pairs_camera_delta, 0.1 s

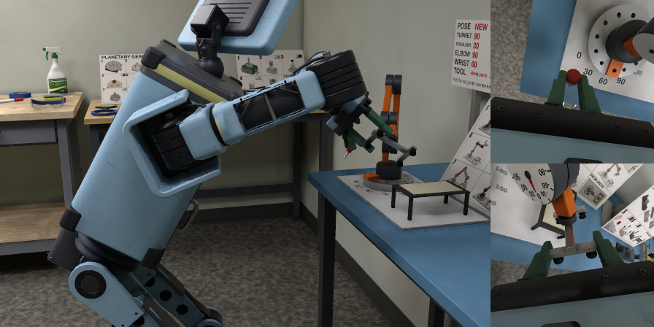R 326 -60 1368, 74 67 -5, 43 -54 -72, 64. L 315 -56 1677, 26 91 33, 25 27 -93, 20. Base. Camera 500, -1 -96 -27

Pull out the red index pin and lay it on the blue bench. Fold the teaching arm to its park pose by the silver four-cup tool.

R: position x=-17 y=-16 z=-3 rotation rx=-5.6 ry=-2.2 rz=+7.3 grip=-10 | L: position x=-1 y=+1 z=+13 rotation rx=-1.7 ry=-1.1 rz=+5.8 grip=-20
